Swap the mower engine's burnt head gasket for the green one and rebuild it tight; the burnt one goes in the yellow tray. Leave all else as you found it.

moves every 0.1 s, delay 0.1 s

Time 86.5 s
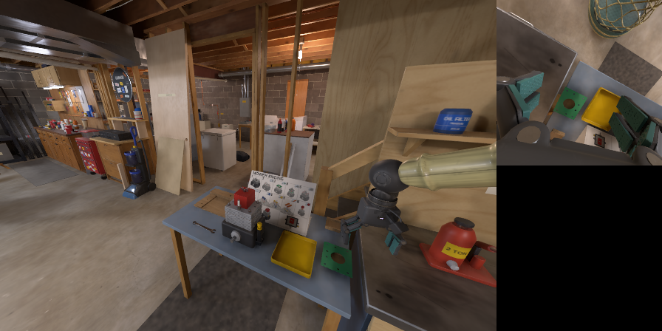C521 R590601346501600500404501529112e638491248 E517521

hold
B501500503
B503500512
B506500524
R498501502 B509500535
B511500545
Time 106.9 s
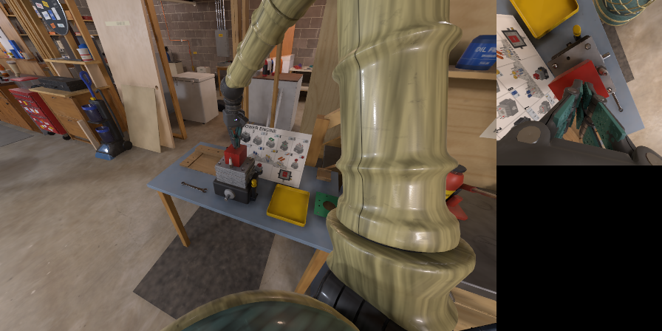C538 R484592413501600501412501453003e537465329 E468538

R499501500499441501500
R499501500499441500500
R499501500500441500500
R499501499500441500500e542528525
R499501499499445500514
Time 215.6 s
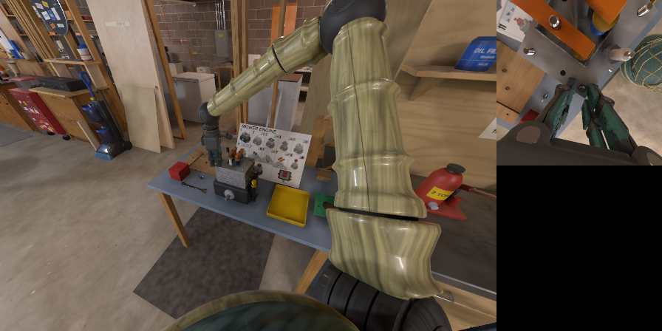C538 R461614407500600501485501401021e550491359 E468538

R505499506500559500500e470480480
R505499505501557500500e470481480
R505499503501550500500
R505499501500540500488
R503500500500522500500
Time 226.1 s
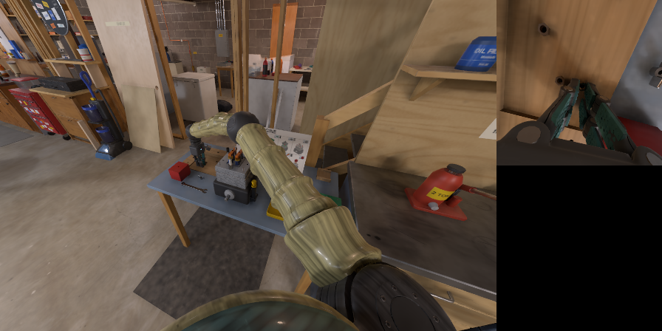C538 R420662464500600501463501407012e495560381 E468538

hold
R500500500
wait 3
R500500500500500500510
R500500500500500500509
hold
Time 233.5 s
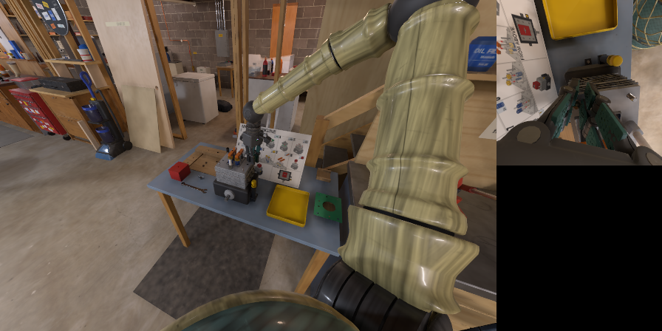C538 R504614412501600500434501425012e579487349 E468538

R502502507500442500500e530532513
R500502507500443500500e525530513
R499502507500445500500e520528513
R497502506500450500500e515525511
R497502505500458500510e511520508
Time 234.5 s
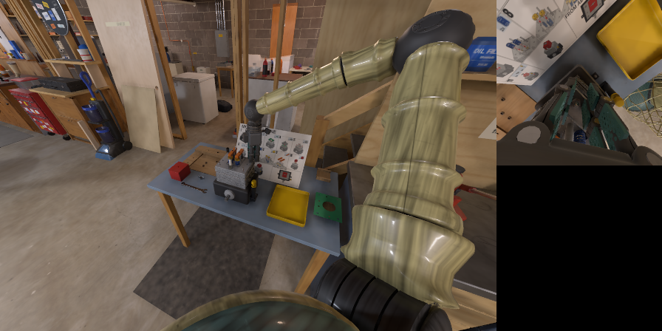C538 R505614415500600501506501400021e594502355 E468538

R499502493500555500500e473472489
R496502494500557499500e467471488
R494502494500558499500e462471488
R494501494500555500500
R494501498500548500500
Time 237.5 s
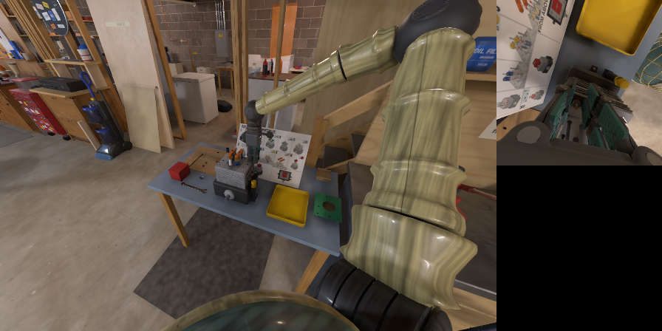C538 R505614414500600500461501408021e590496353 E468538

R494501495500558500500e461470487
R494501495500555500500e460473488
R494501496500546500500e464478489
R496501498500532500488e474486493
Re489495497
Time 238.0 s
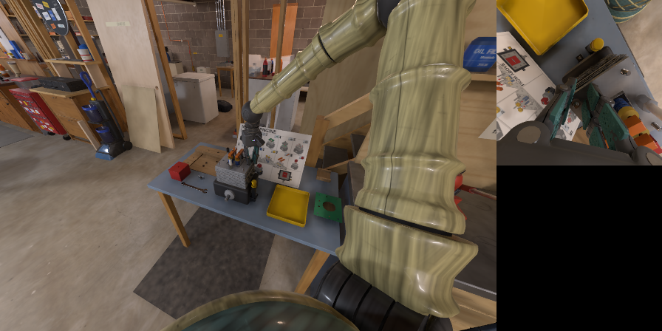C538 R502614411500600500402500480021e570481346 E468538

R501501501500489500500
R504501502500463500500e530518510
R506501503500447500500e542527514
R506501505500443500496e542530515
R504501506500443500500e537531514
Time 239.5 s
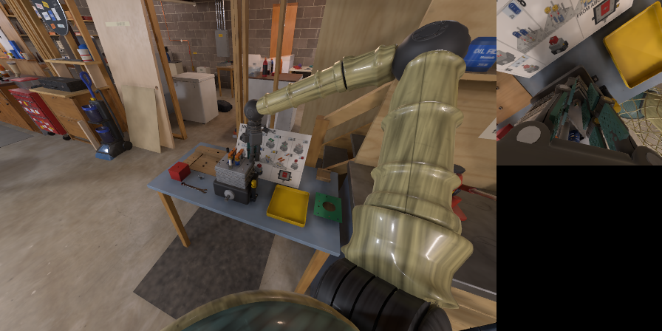C538 R505614416500600501522501402021e596506357 E468538

R498501493500554499500e478474489
R497501493500556499500e472472489
R496501494500557499500e467470488
R494501495500558500500e462470488
R493501496500554500500e461473488
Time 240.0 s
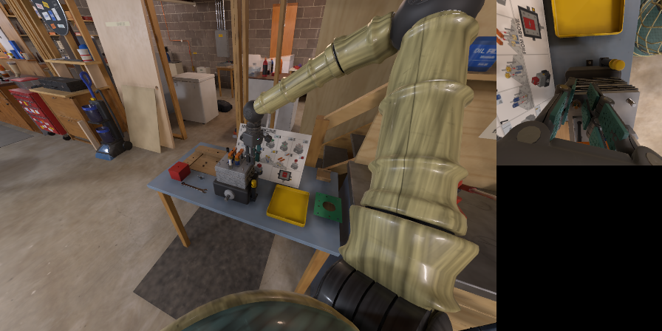C538 R504614412500600500426500432021e583490351 E468538

R494501498500547500500e464478490
R496501498500532500488e475485493
R499501498500514500500e489494497
R501501500500489500500
R504500502500463500500e530518509
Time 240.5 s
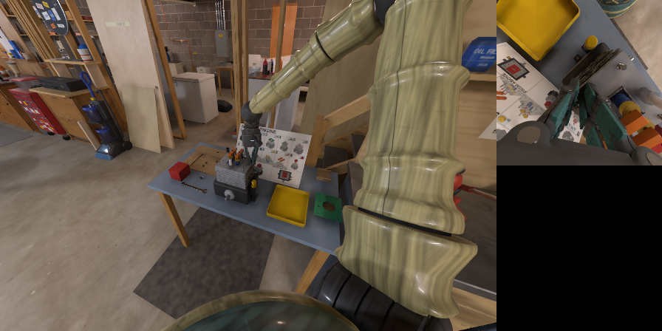C538 R502614411500600501401500484013e568480346 E468538

R506500503500447500500e541527513
R506501505500442500496e541531514
R504501506500443500500e537532514
R503501507500445500500e531531514
R501501507500445500500e527530513
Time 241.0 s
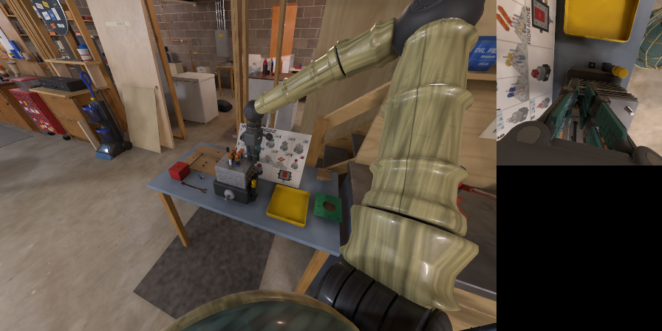C538 R505614413501600500457501410012e586493351 E468538

R500501507500445500500e522528512
R498501507500446500500e518527511
R497501506500451500500
R497501504501463501510
R499501500501498501509
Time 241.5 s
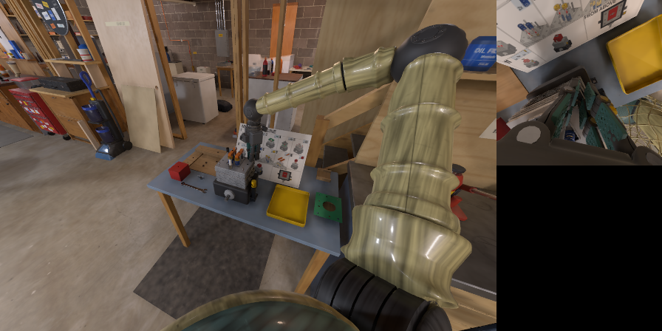C538 R505614417501600500549500413012e597507357 E468538

R501501496500534500500e494488495
R501501493500550500500e488480492
R500501492500554500500e484476490
R499501493500555500500e479474490
R497501494500555499500e473472489
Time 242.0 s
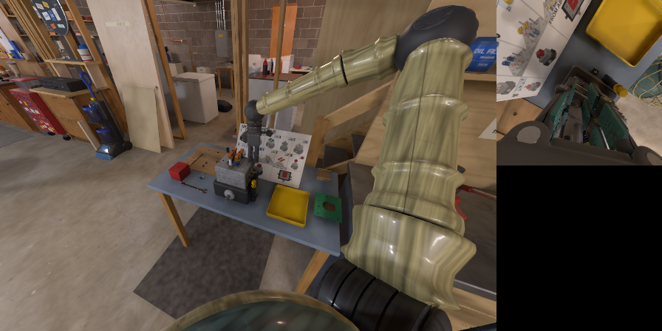C538 R505614414500600501481500402021e593500355 E468538

R496501494500556499500e468471488
R494501494500558500500e463470488
R493501496500555500500e461472488
R494500498500547500500e465478490
R496500499500532500488
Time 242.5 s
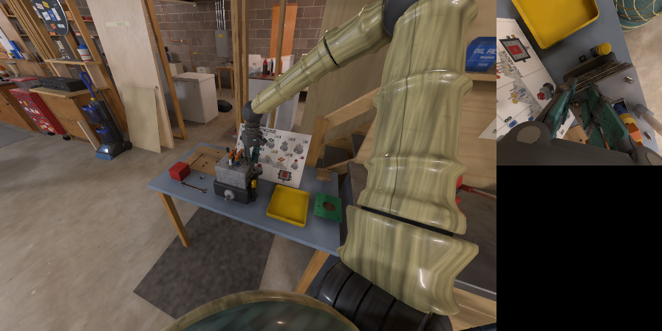C538 R503614412500600500409500458021e576485348 E468538

R498500499500513500500
hold
hold
hold
R499500500500500500496
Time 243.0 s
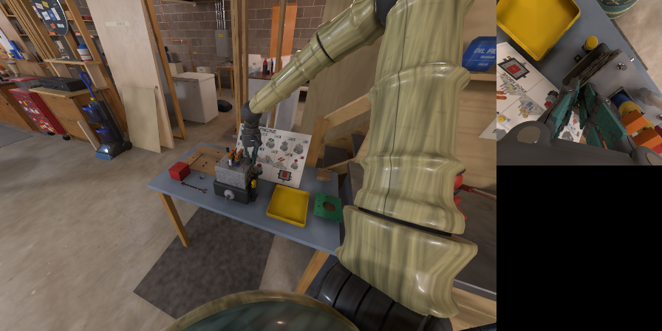C538 R502614411500600500401500486012e569481346 E468538

hold
hold
R503500501500475500500
R506500502500451500500e540524512
R506500504500443501500e544531514
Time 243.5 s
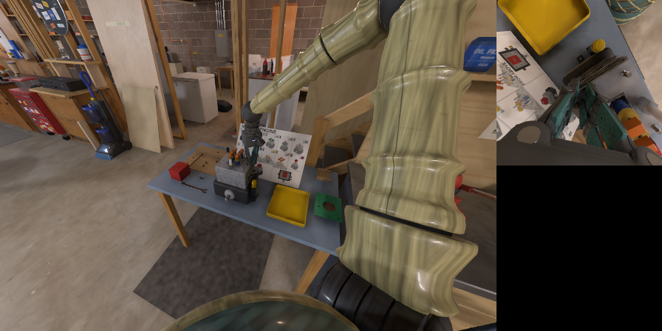C538 R503614412501600500408501462012e572482347 E468538

R505501505500443501500e539532513
R503501506500444500500e533531513
R502501507500445500500e528530513
R500501507500446500500e523528512
R499501507501446501500e519527511
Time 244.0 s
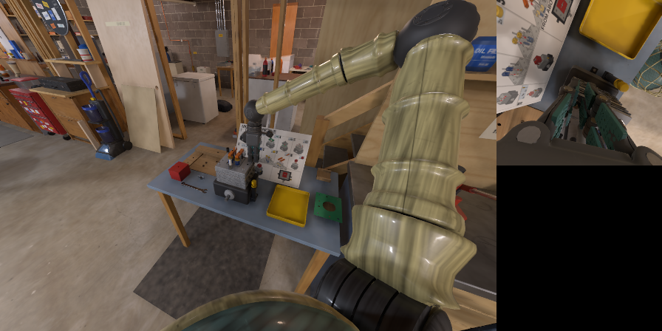C538 R505614415501600500488500401012e592499354 E468538

R497501507501449501500e515524509
R497501505500455500500e510521509
R498501502500480500510
R500501497501519500509
R501501494501545500500e490481492
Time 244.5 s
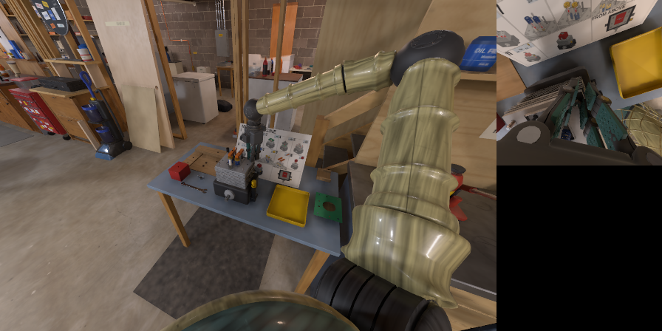C538 R505614417500600500549500413020e598509358 E468538

R500501492500553500500e486478491
R499501493500554500500e482475490
R498501493500554500500e477473489
R496501493500554500500e473472489
R495501494500555500500e468471489
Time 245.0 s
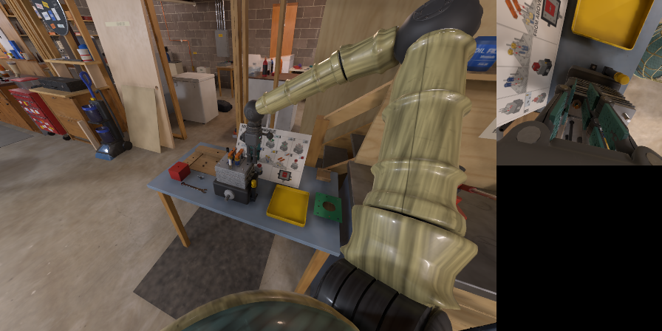C538 R505614413500600501453500412021e590497353 E468538

R494501494500555499500e464471489
R494500495500550500500
R495500498500542500488
R497500500500526500500
R498500501500508500500
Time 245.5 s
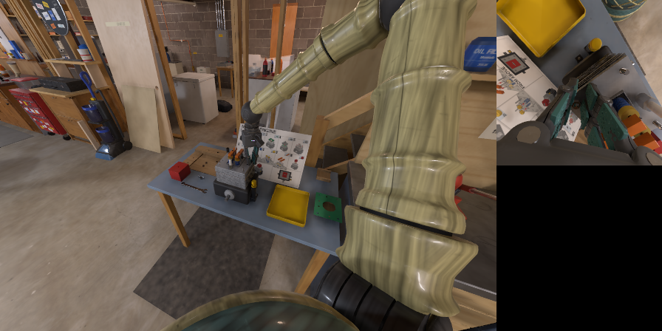C538 R502615411500600500402501482013e572482347 E468538

R502500501500481500500e517511505
R505500502500456500500
R506500504500445500496e542529513
R505500505500443500500e540531514
R503500506500444500500e534531513
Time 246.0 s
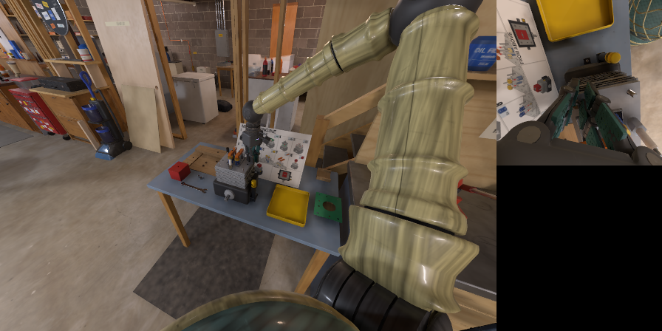C538 R504614412501600500422501438012e581489350 E468538

R502500507500445500500e529530512
R500500507500445501500e524529511
R499501507500445501500e520527511
R498501507500448500500e516525510
R497501506501454500500e511521509
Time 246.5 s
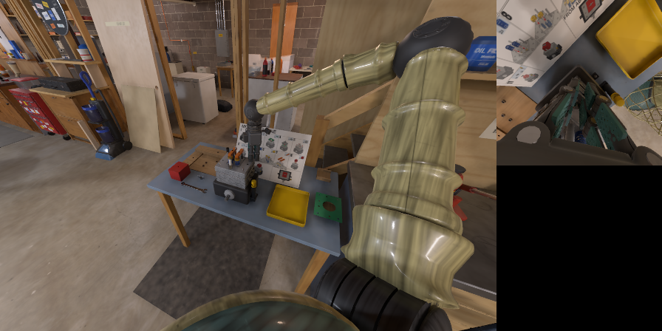C538 R505614416500600500523500403012e596504356 E468538

R497501503501473501510
R499501498500510501509
R501501494500540500500e492484493
R501501493501552499500e487478491
R500501493500554500500e483475490
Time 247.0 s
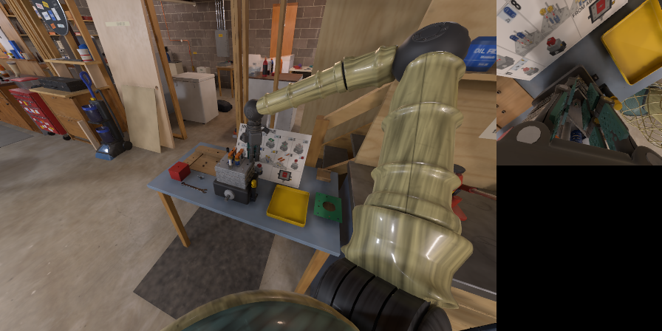C538 R505614416500600501516501401021e597506357 E468538

R499501493500553500500e479474490
R497501494500553500500e475473489
R495501494500554500500e470472489
R494500494500556499500e465471489
R494500496500552500500
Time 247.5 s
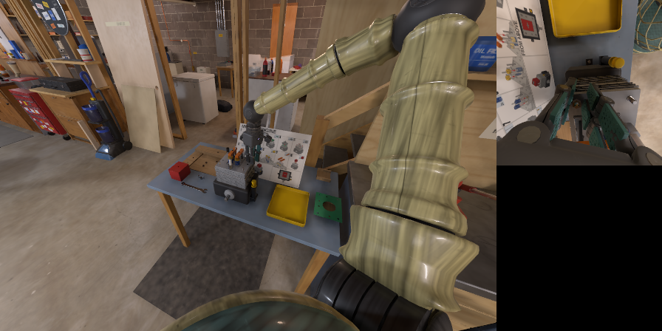C538 R504614413500600501431500428021e585491351 E468538

R493500498500544500488
R495500499500529500500
R498500500500512500500
R501500500500487500500e513508504
R505500501500460500500
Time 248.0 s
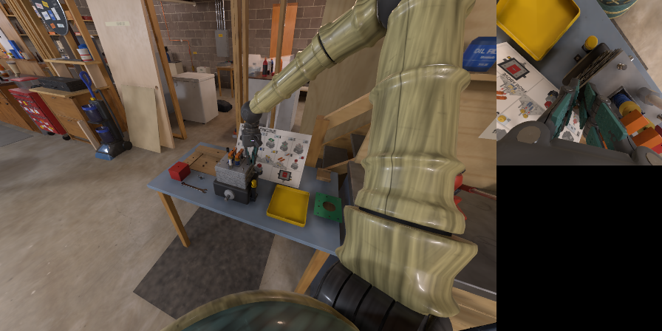C538 R502614411501600500401501483012e571482347 E468538

R506500503500446500496e541528513
R505500504500443500500e540531514
R504500506500444500500e534531513
R502500506500445500500e528530512
R501500507500445500500e524529511
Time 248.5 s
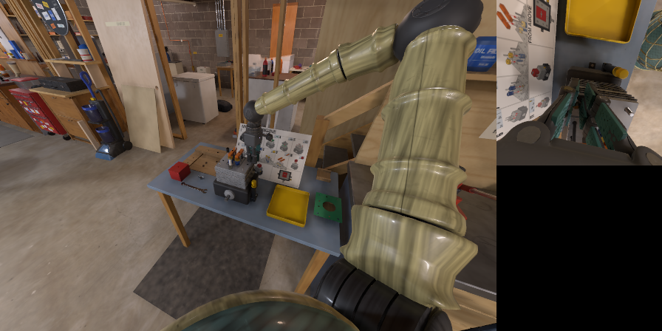C538 R505614413501600501459501409012e589495352 E468538

R499500507500445500500e520528511
R498500507500447501500
R497500506500452501500
R497500505501461500500
R498500502501478500500
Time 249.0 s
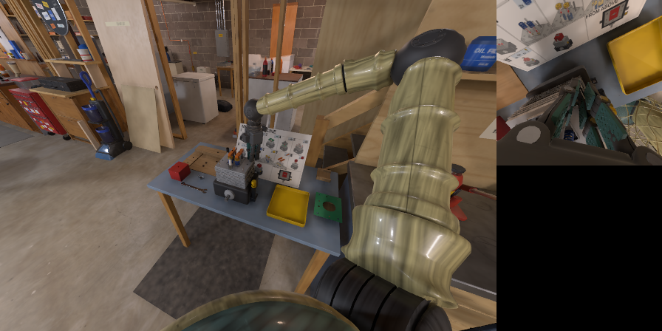C538 R505614417501600500551500414012e598509358 E468538

hold
R499500500
R499500500500499500500
hold
hold
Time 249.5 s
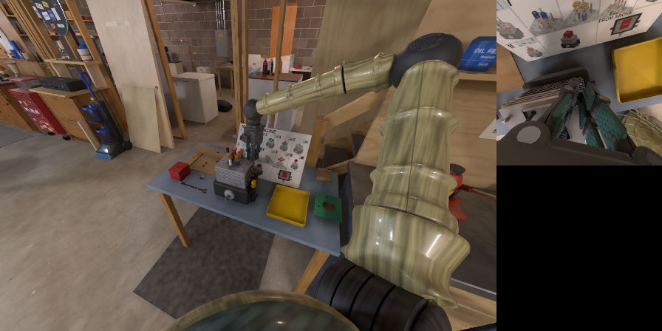C538 R504614418500600501561500421012e599510359 E468538

R501501497500522500510e499495497
R502501494500543500509
R501501493501551500500e490480491
R500501493500553500500e486478491
R499501493500554500500e481475491
